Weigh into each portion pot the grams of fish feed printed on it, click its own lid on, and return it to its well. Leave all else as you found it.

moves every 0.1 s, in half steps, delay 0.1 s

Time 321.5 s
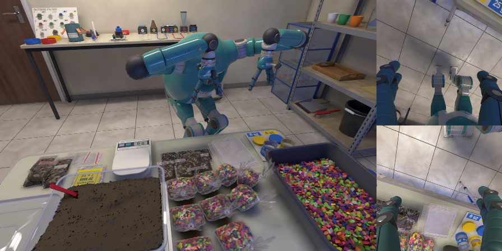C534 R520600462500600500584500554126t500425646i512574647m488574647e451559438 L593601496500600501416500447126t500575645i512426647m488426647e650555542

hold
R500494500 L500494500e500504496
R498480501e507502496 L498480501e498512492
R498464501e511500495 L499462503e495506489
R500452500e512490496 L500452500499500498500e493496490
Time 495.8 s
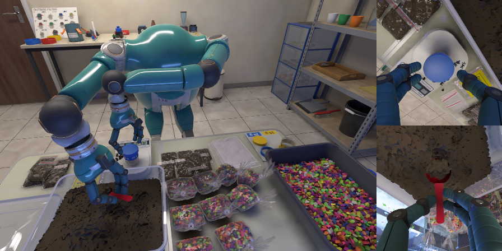C534 R456605331529596495537494593008t500487644i512513647m488513646e398578391 L445613389500600500444500417060t500539646i512462647m488461647e515557416

hold
hold
Lt500491500i500508500m500508500
Lt500488500i500512500m500512500
Lt500488500i500512500m500512500
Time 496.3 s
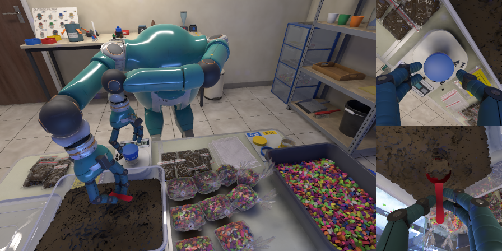C534 R456605331529596495537494593008t500487644i512513647m488513646e398578391 L445612389500600500444500417054t500536646i512465647m488464647e515557416

Lt500498499i500502499m500502499
Lt500494498i500505499m500504499
Lt500496500i500504500m500504500
Lt500495500i500503500m500504500
Lt500492498i500506499m500506499
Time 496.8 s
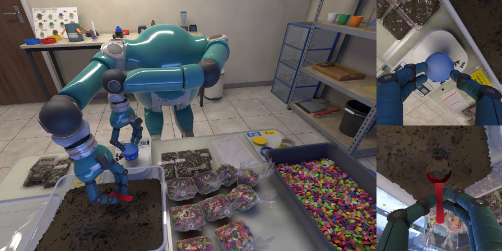C534 R456605331529596495537494593008t500487644i512513647m488513646e398578391 L445612389500600500444500417035t500526645i512474646m488473646e515557416

Lt500499500i500502500m500502500
Lt500497499i500503499m500503499
Lt500503502i500499501m500500501
Lt500503501
hold
Lt500501500
hold
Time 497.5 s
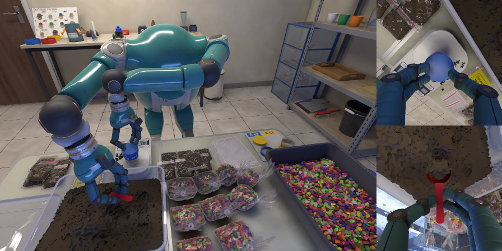C534 R456605331529596495537494593008t500487644i512513647m488513646e398578391 L445612389500600500444500417030t500524646i512477647m488477647e515557416

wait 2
L500502500
L500506500
L500508500
L500508500
L500510500
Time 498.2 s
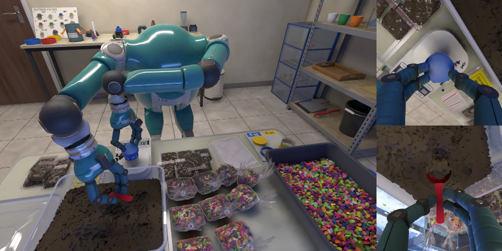C534 R456605331529596495537494593008t500487644i512513647m488513646e398578391 L445613389500600500444500417030t500524646i512477647m488477647e515558416

L500512500
L500512500
L500514500
L500520500
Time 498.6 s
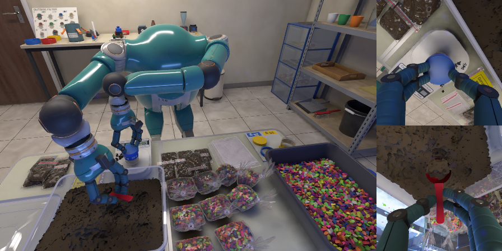C534 R456605331529596495537494593008t500487644i512513647m488513646e398577391 L445615389500600500444500417030t500524645i512477647m488477647e515559416

R499500498 L500526500i500501500
L500530500
L500534500
L499538498
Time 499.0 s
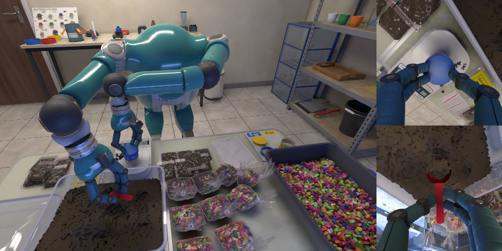C534 R456604331529596494537494593008t500487644i512513647m488513646e398577391 L445615389500600500444500417030t500524645i512477646m488477646e515559416

Lt500498500i500501500m500501500
L499502498t500494499i500504500m500504500
Lt500491498i500507499m500507499
Li500507499m500507499
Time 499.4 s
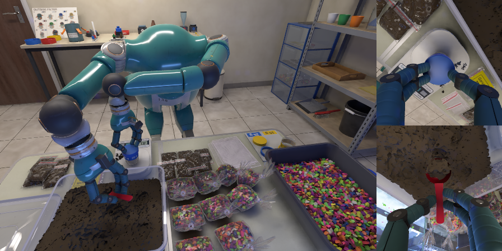C534 R456605331529596495537494593008t500487644i512513647m488513646e398578391 L445615389500600501444501417026t500521645i512478646m488478646e514559416

Lt500494498i500506499m500506499
R500500500
Lt500509503i500493502m500493502
Li500491502m500490502
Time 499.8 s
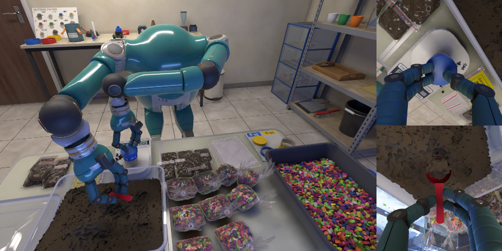C534 R456604331529596495537494593008t500487644i512513647m488513646e398577391 L445615389500600500444500417013t500514643i512484645m488484645e514559416

Li500490502m500489502
Lt500506501i500492502m500491502
L502500499t500510501i500488501m500488501
L502496499t500520500i500479500m500480500
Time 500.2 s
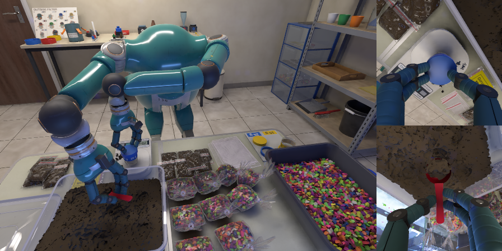C534 R456604331529596495537494593008t500487644i512513647m488513646e398577391 L445615389500600500444500417031t500523645i512476647m488475647e515559416

L500492500t500529498i500470498m500471498
L500490500t500518499i500484499m500483499
L500494500t500507500i500495500m500495500
Li500504501m500504501
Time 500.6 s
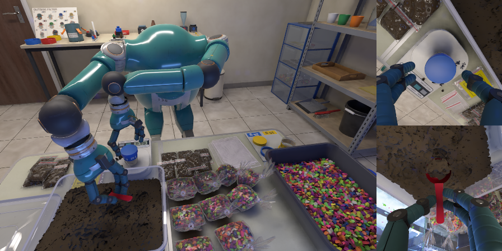C534 R456605331529596495537494593008t500487644i512513647m488513646e398577391 L445614389500600500444500417080t500548645i512451646m488451646e515558416

Lt500498501
Li500502500
Lt500499500m500501500
hold
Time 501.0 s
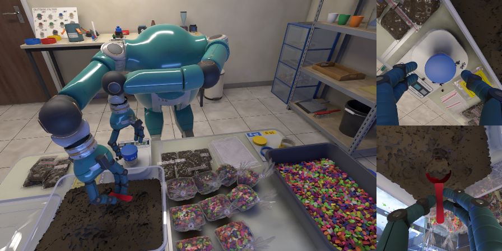C534 R456605331529596495537494593008t500487644i512513647m488513646e398577391 L445614389500600500444500417074t500546646i512455647m488455647e515558416

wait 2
L500502500
L500506500
L500512500
L500520500
